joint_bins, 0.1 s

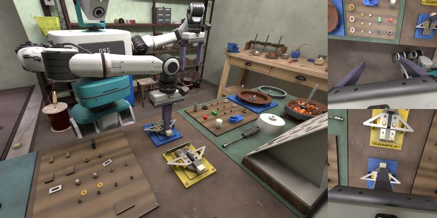R joints 96 -4 -97 68 -82 85 -95, 472 76 51, 1 0 -100, -24 -97 -1, 0. L joints 145 83 -113 116 -69 115 -143, 313 400 219, 0 0 -100, 0 -100 0, 128. Torso joints 334. Base. Camera 832 -282 444, -62 59 -52, 68 74 2

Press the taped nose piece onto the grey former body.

129 128 128 128 128 128 128 0 128 128 128 128 128 128 128 255 128 128 128 128
